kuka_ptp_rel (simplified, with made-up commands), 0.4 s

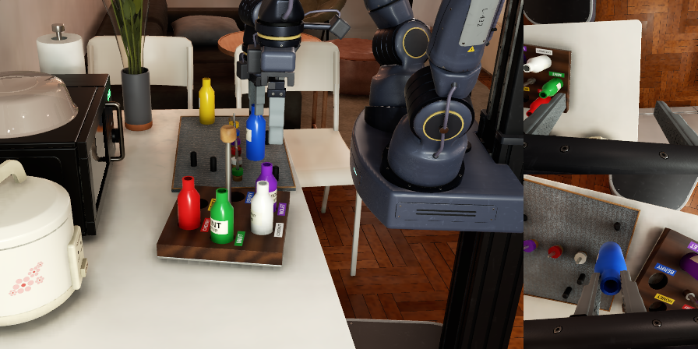R joints -21 28 -7 115 -23 45 7, 397 -134 938, 0 0 -100, -42 91 0, 23. L joints 0 -2 -16 99 -20 78 -12, 349 382 1110, 0 0 -100, 0 100 0, 110. Torso joints 529. Base. Camera 349 1308 1474, 2 -90 -44, -100 -3 2

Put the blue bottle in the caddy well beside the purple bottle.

R: PTP_REL {A1 -6.40, A2 8.79, A3 4.81, A4 -11.49, A5 1.45, A6 5.81, A7 1.26}
R: GRIP(17.1)
